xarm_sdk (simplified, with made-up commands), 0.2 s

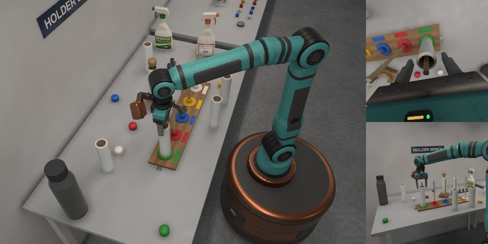R 574 281 203, 0 0 -100, 1 100 0, 71. Base. Camera 304 1065 1145, 16 -65 -74, -97 -25 1
arm.set_servo_cartesian([573.9, 281.0, 202.9, -179.8, 0.0, 179.3])
arm.set_gripper_position(548)
base.move(0.0, 0.0, 0.0)

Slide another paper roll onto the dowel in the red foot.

arm.set_servo_cartesian([591.7, 283.0, 234.8, -179.8, 0.0, 179.3])
base.move(0.1, -0.1, 0.0)
